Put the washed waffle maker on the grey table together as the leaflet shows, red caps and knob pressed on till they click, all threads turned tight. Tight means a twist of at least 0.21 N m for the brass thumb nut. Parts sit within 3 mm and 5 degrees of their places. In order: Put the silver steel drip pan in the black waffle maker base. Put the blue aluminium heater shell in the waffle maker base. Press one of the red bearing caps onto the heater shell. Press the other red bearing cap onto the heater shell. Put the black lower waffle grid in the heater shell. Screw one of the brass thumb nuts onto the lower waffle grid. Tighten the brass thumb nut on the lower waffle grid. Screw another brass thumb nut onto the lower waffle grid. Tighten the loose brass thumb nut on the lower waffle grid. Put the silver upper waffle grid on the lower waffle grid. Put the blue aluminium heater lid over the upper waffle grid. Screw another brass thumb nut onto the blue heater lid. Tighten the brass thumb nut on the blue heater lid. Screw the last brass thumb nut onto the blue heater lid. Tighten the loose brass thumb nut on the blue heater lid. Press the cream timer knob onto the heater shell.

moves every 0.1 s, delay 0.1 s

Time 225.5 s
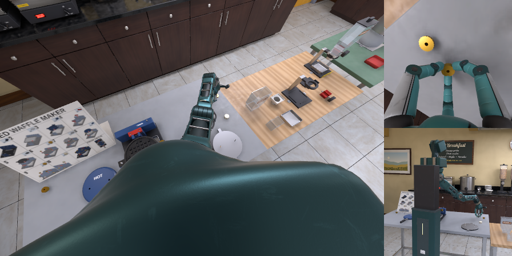C565 R529681393500600500449500414020t500482651i516509651m484509651e508611314

R500494500e501494500
R500487500e501486500
R500480500e501480500
R500475500e500479499
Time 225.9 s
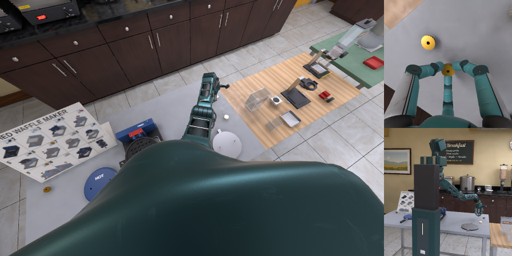C565 R529680393500600500449500414020t500482651i516509651m484509651e509612314

R500473499e500480499
R499474499e500479499
R499477499e500477500
R500478500e501476501
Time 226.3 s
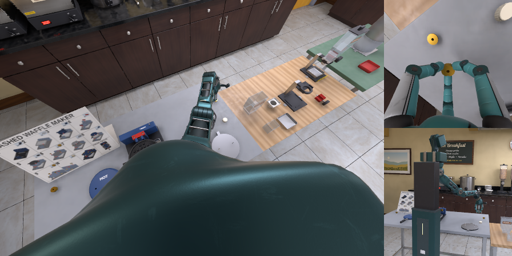C565 R529679393500600500449500414020t500482651i516509651m484509651e508613313

R500478500e501477501
R500477500e501478500
R500478500e500478500
R500479500e501478500
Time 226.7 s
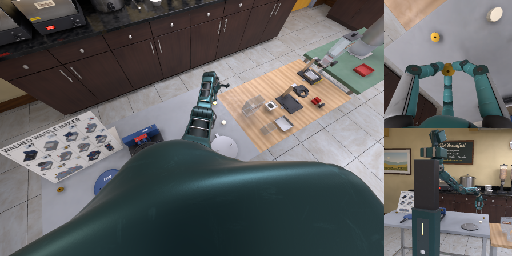C565 R529679393500600500449500414020t500482651i516509651m484509651e508613313

R500478500e501478500
R500478500e500478500
R500479500e500478500
R500484500e501477501
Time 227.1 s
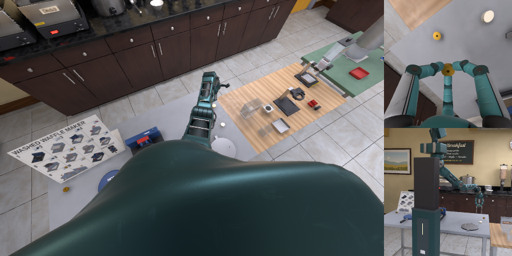C565 R529679393500600500449500414020t500482651i516509651m484509651e508612313

R500490500e501482501
hold
hold
R500499500
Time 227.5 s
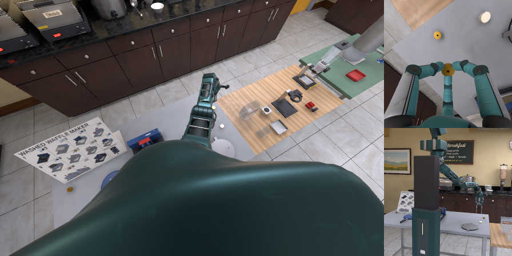C565 R529681393500600500449500414020t500482651i516509651m484509651e509611314

hold
hold
B499500498
B497500491
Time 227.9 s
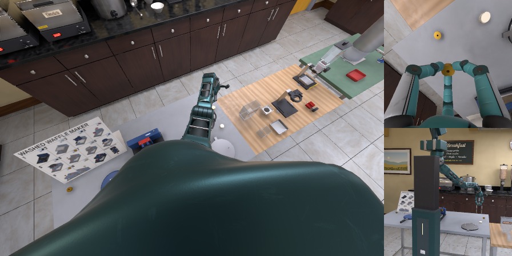C565 R529681393500600500449500414020t500482651i516509651m484509651e508611314

B493500478
B489500464
R502499498500500501500 B485501452
R503498498 B482501441
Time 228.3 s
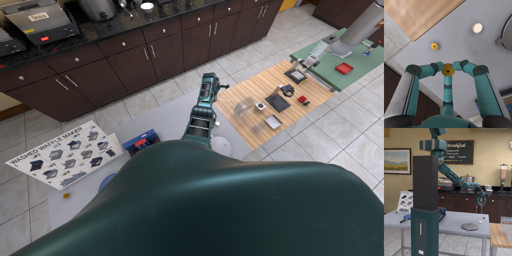C565 R530681393500600500449500414020t500482651i516509651m484509651e507611314

B479501433
R501499499 B477502428
B475502423
B475502422
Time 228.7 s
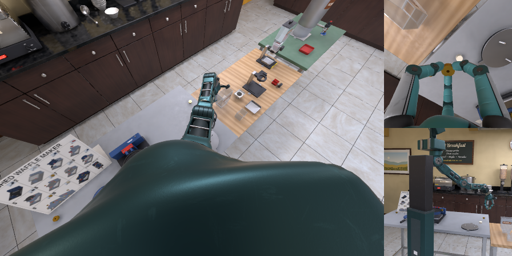C565 R530681393500600500449500414020t500482651i516509651m484509651e506611315

B475502423
B476502426
B478501432
B480501439
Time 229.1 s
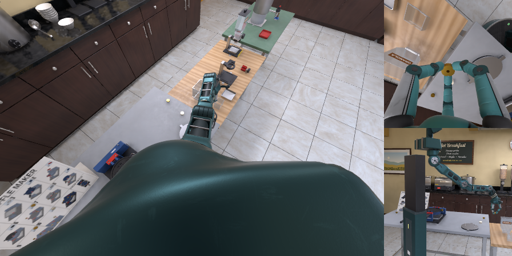C565 R530681393499600500449500414020t500482651i516509651m484509651e506611315

B483501448
R498500501 B487501458
B491501472
R498500502 B495500485
